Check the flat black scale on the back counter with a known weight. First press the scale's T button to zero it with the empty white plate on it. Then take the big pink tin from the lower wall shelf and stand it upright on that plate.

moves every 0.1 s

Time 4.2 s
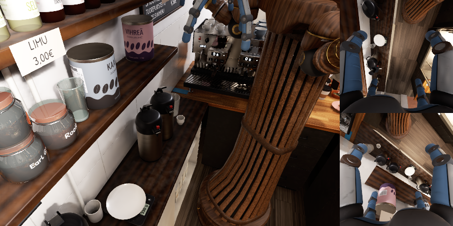C538 R537552511501600498452498412196t500390679i609500679m500609679r391500679e512527602 L534552417495600503583503555195t500610679i610500679m500390679r390500679e612534365

R501500501 L501500501
L499506501
R502499501 L496516501
L492527501500499501500
L488538502501499503500
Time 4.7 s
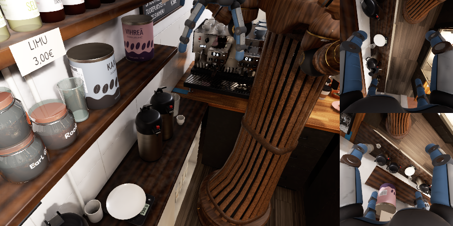C538 R537552511501600498452498412196t500390679i609500679m500609679r391500679e512527602 L530561417494600503583504556195t500610679i610500679m500390679r390500679e611538363

L485544501502498504500
L484547500502497505500
L484548501503497506500e500531486
L485548501504497507500e503532486
L485548501504496509500e505537485
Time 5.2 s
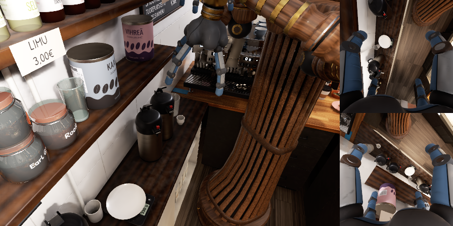C538 R537552510501600498452498412196t500390679i609500679m500609679r391500679e512527602 L520588418483598508579509561195t500610679i610500679m500390679r390500679e611554356

L485548501505495510500
L485548500506495510500
L484548500507495511500
L484549499508494512500
L484549499508494512500
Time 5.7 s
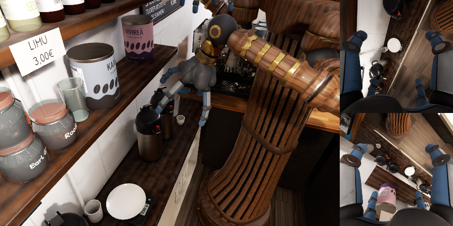C538 R537552510501600498452498412196t500390679i609500679m500609679r391500679e512527602 L509616418463591517569515570195t500610679i610500679m500390679r390500679e616578348

L484548500508494512500
L484548501507494511500
L484549501506494510500
L483549501506494509500
L482548501506494509500
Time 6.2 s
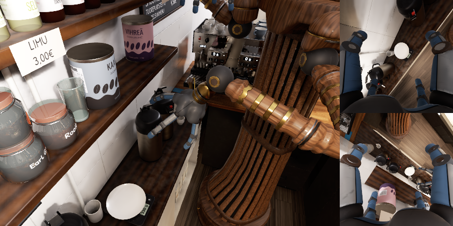C538 R538552510501600498452498412196t500390679i609500679m500609679r391500679e512527602 L499643418445580523558517580195t500610679i610500679m500390679r390500679e623606347

L482548500506493509500e508555510
L482549501505493508500e507556513
L482549501505494508500e506553516
L482549501504494507500e506551518
L481549501504493506500
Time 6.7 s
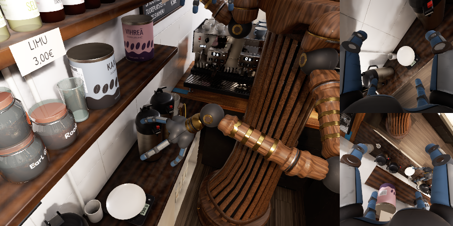C538 R538552510501600498452498412196t500390679i609500679m500609679r391500679e512527602 L488670419432569524546516587195t500610679i610500679m500390679r390500679e627635354

L481548501504492506500
L481548501504492506500
L481549501504491505500
L481550502503491504500
L481549502503490503500
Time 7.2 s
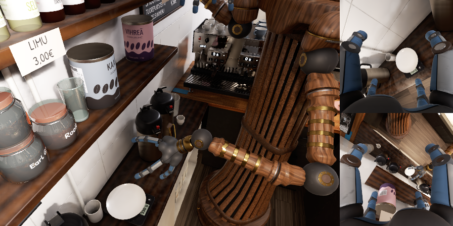C538 R538552510501600498452498412196t500390679i609500679m500609679r391500679e512527602 L477694419424562519533512594195t500610679i610500679m500390679r390500679e628659369

L482549502503489503500
L483546502503489503500e495540541
L484543502502490502500e493535541
L487535501501491502500
L491525501501493501500
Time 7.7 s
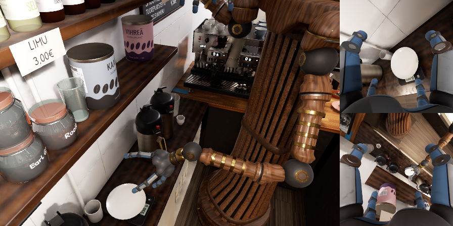C538 R537552511501600498452498412196t500390679i609500679m500609679r391500679e512527602 L466720421419558508514507599195t500610679i610500679m500390679r390500679e625678389

L496514500501496501500
hold
hold
hold
hold
L501500500
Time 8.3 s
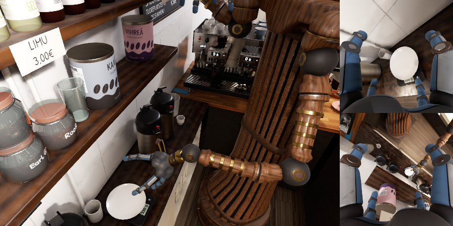C538 R537552511501600498452498412196t500390679i609500679m500609679r391500679e512527602 L466722420418557506512507599195t500610679i610500679m500390679r390500679e625681393

hold
Li507500497r493500497
Li519500491r480500491
Li525500487r475500487
Li522500487r478500487
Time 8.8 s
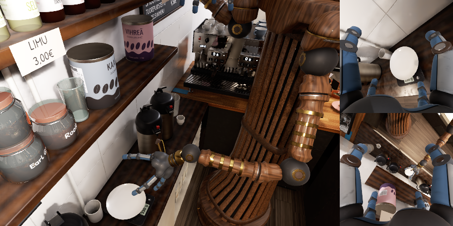C538 R537552511501600498452498412196t500390679i609500679m500609679r391500679e512527602 L466722420418557506512507599195t500610679i626500671m500390679r373500671e625681393

Li516500489r484500489
Li512500491r488500490
hold
Li505500496
L499500500
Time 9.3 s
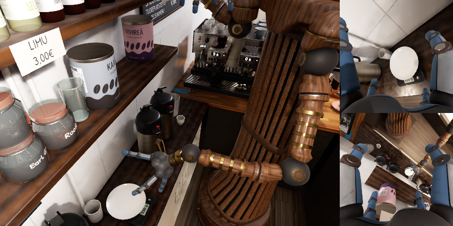C538 R537552511501600498452498412196t500390679i609500679m500609679r391500679e512527602 L466722420418557506512507599195t500610679i645500658m500390679r355500658e625681393

L491505498
L483510495r499500500
L477513493
L475515493
L479517495
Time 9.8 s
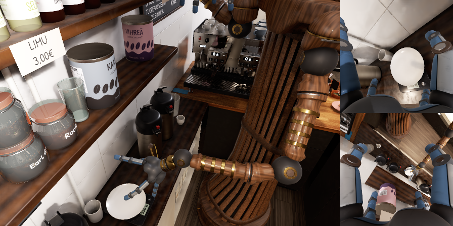C538 R537552511501600498452498412196t500390679i609500679m500609679r391500679e512527602 L455728418418557506512507599195t500610679i646500657m500390679r353500657e615678392

L486517496
L494515498
L499513499
L502512500
L502509500r501500501
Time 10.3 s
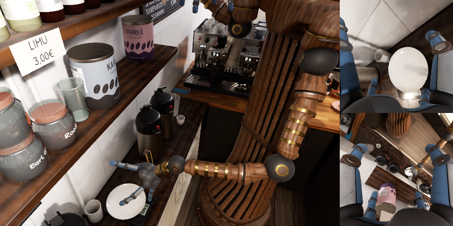C538 R538552511501600498452498412196t500390679i609500679m500609679r391500679e512527602 L451736417418557506512507599195t500610679i646500657m500390679r354500658e610678394

L501508500r501500501
L500507500r498500498
Lr496500496
hold
L501502500t500496500m500504500
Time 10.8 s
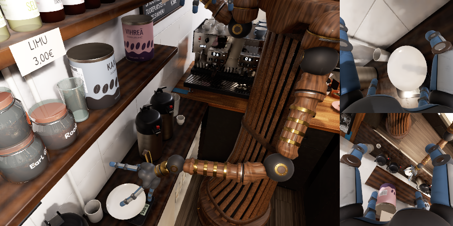C538 R537552511501600498452498412196t500390679i609500679m500609679r391500679e512527602 L451738417420560506512507599195t500610679i646500657m500390679r358500661e608676394

L502492500501500504500t500496501i499500501m500505502r496500496
L504480500503499503500t500488503i497500503m500518505r499500499
L507467501506499501500t500479505i493500506m500532506r502500502
L511459501509498499500t500476504i491500507m500537504r506500504
L515457501511498497500t500508497i502500498m500487496r494500494
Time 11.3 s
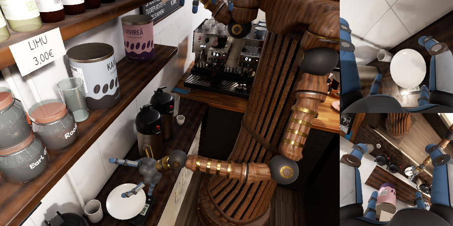C538 R537552511501600498452498412196t500390679i609500679m500609679r391500679e512527602 L453725417420560509510499600147t500587684i640500663m500421685r362500664e612675390

L517458501513498495500i506500495m500474494r493500494
L518461501515497494500r492500493
L518464502515497493500
L518466501515497493500t500503499r499500499
L518467501515497493500
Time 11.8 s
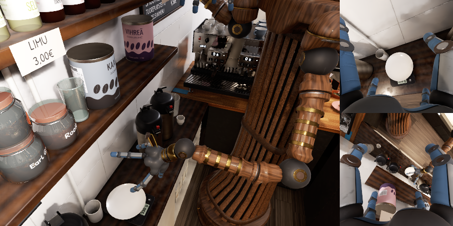C538 R537552511501600498452498412196t500390679i609500679m500609679r391500679e512527602 L463704417426564521502471596189t500605679i646500658m500396679r355500658e617670382

L519468501515497492500t500501500
L519468502515497492500t500499500
L519468502515496492500
L519466502515496491500
L519464502515496491500
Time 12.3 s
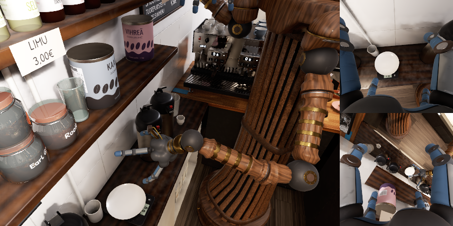C538 R538552511501600498452498412196t500390679i609500679m500609679r391500679e512527602 L473687418433567534488446583190t500605679i646500658m500395679r354500657e620666377

L520463503515496492500
L520462504515496492500
L520460503515495491500
L520458504515495491500
L520456505515495492500
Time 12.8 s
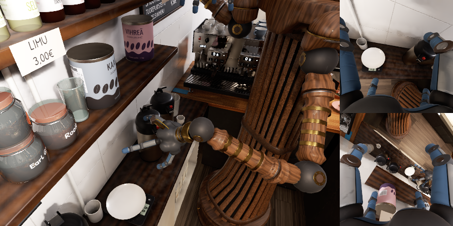C538 R537552510501600498452498412196t500390679i609500679m500609679r391500679e512527602 L483668420439565545472429565190t500605679i646500658m500395679r354500657e621661372

L519453505515494492500
L519451505515494492500
L517450507514494492500
L514451508514494492500e490484491
L510454509514494492500e487484493
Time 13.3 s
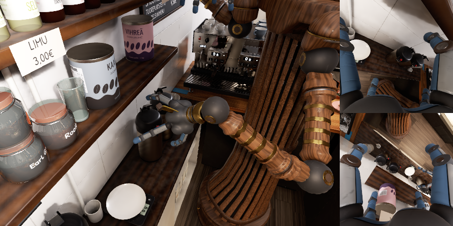C538 R538552510501600498452498412196t500390679i609500679m500609679r391500679e512527602 L493639423442560556452420536190t500605679i646500658m500395679r354500657e620653366

L504457509513494491500e484482493
L496464511513494490500e478479494
L487471513512494489500
L476480516511493488500
L469486519510493488500
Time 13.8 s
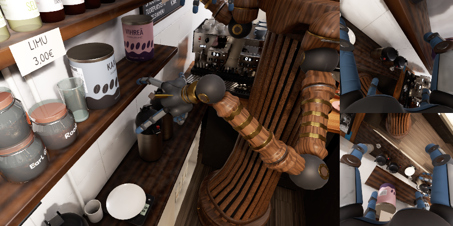C538 R538552510501600498452498412196t500390679i609500679m500609679r391500679e512527602 L488621429447557562432427509190t500605679i646500658m500395679r354500657e607641363

L471485523510493488500
L477480527510493488500
L487473531509493488500
L496468534509493489500
L504465535509493490500
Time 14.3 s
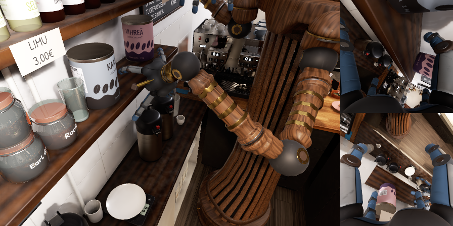C538 R537552511501600498452499412196t500390679i609500679m500609679r391500679e512527602 L477609444452558566417446487190t500605679i646500658m500395679r354500657e590628366

L509464535508493491500
L511464534508494491500
L511465533508494492500e481481507
L510466533507495492500e481481508
L509467533507495492500e481479509
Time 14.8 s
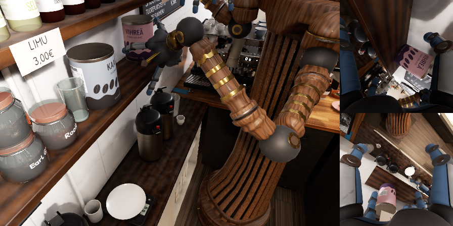C538 R537552511501600498452498412196t500390679i609500679m500609679r391500679e512527602 L481589463454556569411465470190t500605679i646500658m500395679r354500657e580615368

L507470533506496493500
L505475532505497495500
L501483525504498497500
L499490517502499498500
L499496508
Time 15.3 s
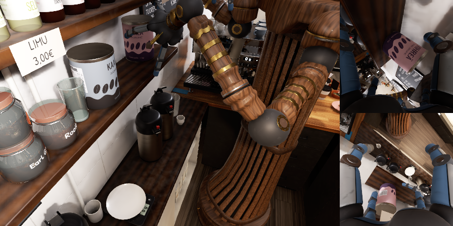C538 R537552511501600498452498412196t500390679i609500679m500609679r391500679e512527602 L482578479456555571411477462190t500605679i646500658m500395679r354500657e571605373

L501499501
hold
hold
hold
hold
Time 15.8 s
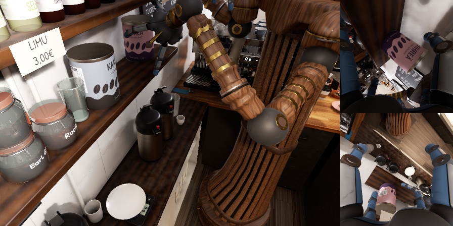C538 R537552511501600498452498412196t500390679i609500679m500609679r391500679e512527602 L482578479456555571410477462190t500605679i646500658m500395679r354500657e571605373

L503499501
hold
L503499500
hold
hold
L502499500
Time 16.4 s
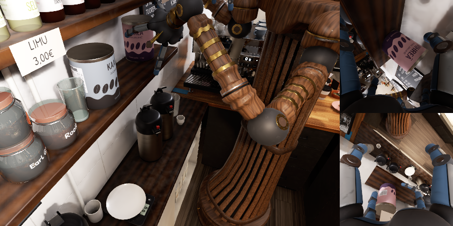C538 R537552511501600498452498412196t500390679i609500679m500609679r391500679e512527602 L482578479456555571410477462190t500605679i646500658m500395679r354500657e571605373

L499499505t500495500m500505500
L493499513
L489500520t500496500
L486501524501499501500t500498500m500504500
L485501525t500498500m500504500
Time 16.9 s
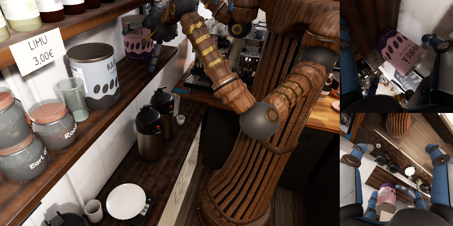C538 R537552511501600498452498412196t500390679i609500679m500609679r391500679e512527602 L476578488455554571411477462177t500599679i646500658m500402679r354500657e566603378

L486500525t500498500m500504500
L487499524t500497500m500504500
L489500522t500497500m500504500
L490500519t500497500m500504500e487501516
L492499515t500497500m500504500
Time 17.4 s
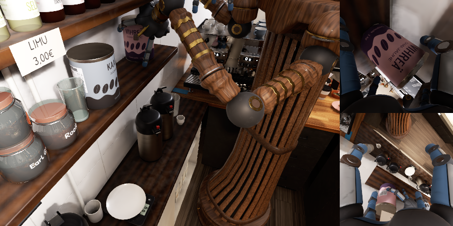C538 R537552511501600498452498412196t500390679i609500679m500609679r391500679e512527602 L468578500455554571411477461167t500594679i646500658m500408679r354500657e558600387

L494499513t500497500m500504500
L495499511t500497500m500504500
L497499507t500497500m500504500
L500499503t500497500m500505500
Lt500497500m500505500
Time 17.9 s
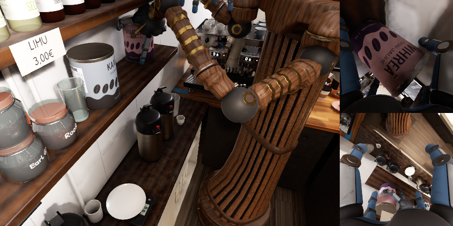C538 R537552511501600498452498412196t500390679i609500679m500609679r391500679e512527602 L465578505455554571411476461155t500589679i646500658m500414679r354500657e555599391

Lt500496500m500505500
Lt500496500m500505500
Lt500496500m500505500
Lt500497500m500505500
Lt500497500m500505500
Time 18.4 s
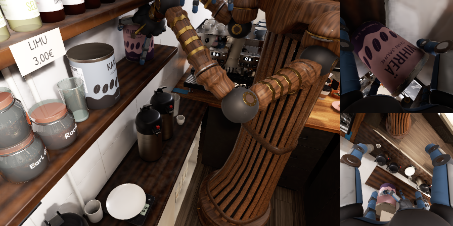C538 R537552511501600498452498412196t500390679i609500679m500609679r391500679e512527602 L465578505455554571411476461143t500584679i646500658m500422679r354500657e555599391

L503499499t500496500m500505500
Lt500496500m500505500
Lt500496500m500505500
Lm500506500
Lt500487500i497500503m500520498r506500505
Lt500477498i493500506m500533494r507500506
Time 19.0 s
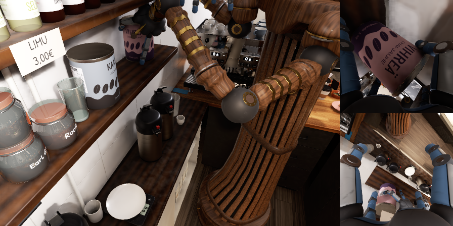C538 R537552511501600498452498412196t500390679i609500679m500609679r391500679e512527602 L466578505455554571411476461134t500580679i645500659m500427679r357500660e555599391

Lt500473497i491500508m500537493r508500506
Lt500471496i492500506m500539492r508500506
Li492500506r508500506
L503498499i493500505r508500505
Lr508500505
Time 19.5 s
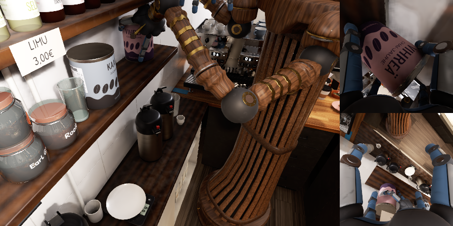C538 R537552511501600498452498412196t500390679i609500679m500609679r391500679e512527602 L465578505455554571411477461132t500579679i629500671m500427679r369500669e555599391

Lr508500505
L504498499i501500499r508500505
L505496496r509500505
L506493491r508500504
L507493485
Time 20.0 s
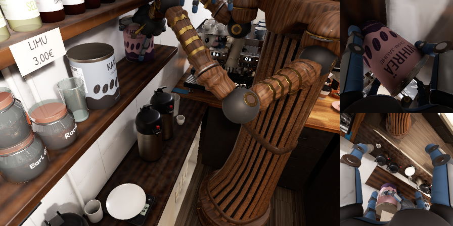C538 R537552511501600498452498412196t500390679i609500679m500609679r391500679e512527602 L466578503455554571411477461132t500578679i624500674m502426679r381500676e555598390

L508494480t500473497m498541491r504500502
L508496477
L509494475m495541491
L510494475
L510495474
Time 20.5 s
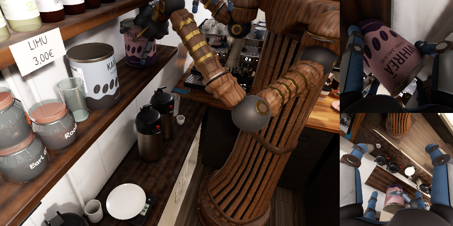C538 R537552511501600498452498412196t500390679i609500679m500609679r391500679e512527602 L469577490455554571411477461132t500578679i624500674m504426679r384500677e561600383

L511496473m493541491
L512496471
L516496470e514511487
L519497470e516512486
L523497470
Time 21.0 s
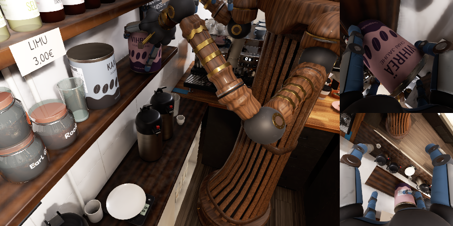C538 R537552511501600498452498412196t500390679i609500679m500609679r391500679e512527602 L477577474455554571411476461132t500578679i624500674m503426679r384500677e570605374

L526496470m492541491
L529497470500499500500
L531497471
L533497471
L534497472501500500500
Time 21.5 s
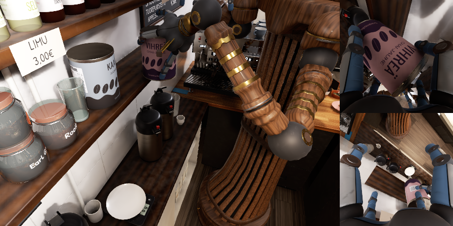C538 R537552511501600498452498412196t500390679i609500679m500609679r391500679e512527602 L492577457453554570412476460132t500578679i624500674m501426679r384500677e584609364

L533497475e524513488
L530497479500500500500e520511491
L523497484
L516497490500500499500
L509497497
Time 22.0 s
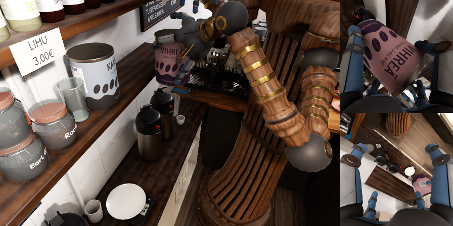C538 R538552510501600498452498412196t500390679i609500679m500609679r391500679e512527602 L505576448453554570412477459132t500578679i624500674m501426679r384500677e596614358

hold
hold
hold
hold
Lm493541491
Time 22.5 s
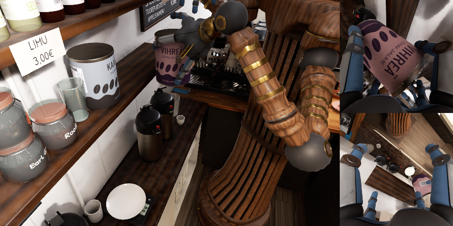C538 R537552511501600498452498412196t500390679i609500679m500609679r391500679e512527602 L505576448453554570412477459132t500578679i624500674m501426679r384500677e596614358

L503497501
hold
L502497502
hold
hold
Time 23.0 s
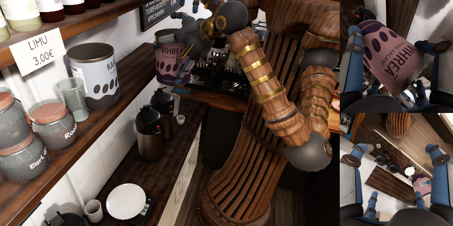C538 R537552510501600498452498412196t500390679i609500679m500609679r391500679e512527602 L505576448453554570412477459132t500578679i624500674m501426679r384500677e596614358

hold
L502506497500498501500
L502517493500496501500
L502527490501494501500
L501534488501492501500
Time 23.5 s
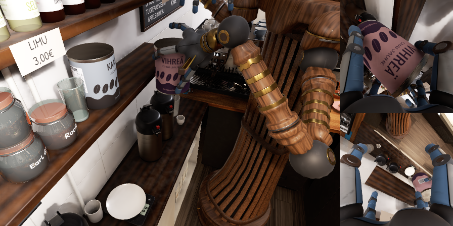C538 R537552511501600498452498412196t500390679i609500679m500609679r391500679e512527602 L504587445448553566415476452132t500578679i624500674m500426679r384500677e601621357

L499542486500491500500
L498546484500490500500e523541507
L497547484500490500500
L496547485500490500500
L495547485500490501500
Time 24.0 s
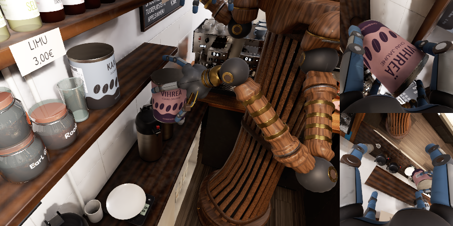C538 R537552510501600498452498412196t500390679i609500679m500609679r391500679e512527602 L501614435436553556426477437132t500578679i624500674m500426679r384500677e615643361

L494547485500490501500
L494546485500490500500
L493546485500490500500
L491547485500490500500
L490546485500490500500
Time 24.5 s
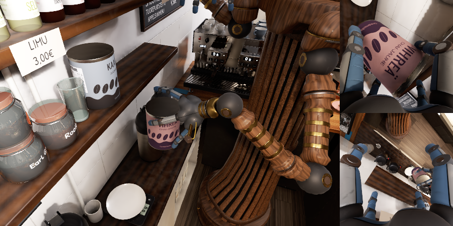C538 R537552510501600498452498412196t500390679i609500679m500609679r391500679e512527602 L495642426426552543439477424132t500578679i624500674m500426679r384500677e628665373

L488546486500490500500
L486545487500490500500
L484544487500490500500
L482542488499489500500
L479542490500489500500
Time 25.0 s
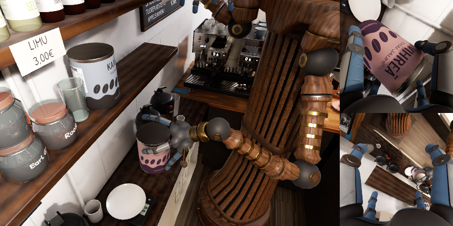C538 R537552510501600498452498412196t500390679i609500679m500609679r391500679e512527602 L484669417420552528455478413132t500578679i624500674m500426679r384500677e633680389

L476540491500489500500e493514521
L472537492500489501500e488510518
L470535493500490501500
L468533494500490501500
L468531495500490501500
